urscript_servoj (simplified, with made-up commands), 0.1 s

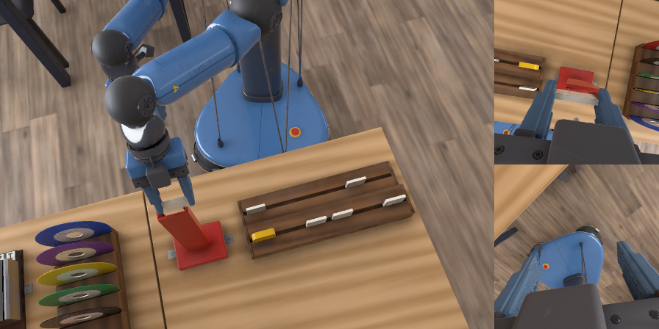R joints 4 -7 122 0 -110 7, 395 -241 203, 8 -1 -100, -21 -98 -1, 94. L joints -33 49 65 -20 -97 46, 673 -84 366, 40 14 -91, 31 -95 -1, 49. Torso joints 786. Base. Camera 910 124 1107, -39 -10 -92, -7 99 -8
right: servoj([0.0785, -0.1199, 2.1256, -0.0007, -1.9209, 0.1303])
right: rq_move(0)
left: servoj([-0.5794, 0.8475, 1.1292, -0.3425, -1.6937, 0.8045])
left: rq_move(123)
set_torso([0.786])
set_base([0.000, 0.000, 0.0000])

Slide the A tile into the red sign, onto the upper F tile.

left: servoj([-0.5915, 0.8796, 1.0547, -0.3411, -1.6508, 0.8300])
left: rq_move(147)
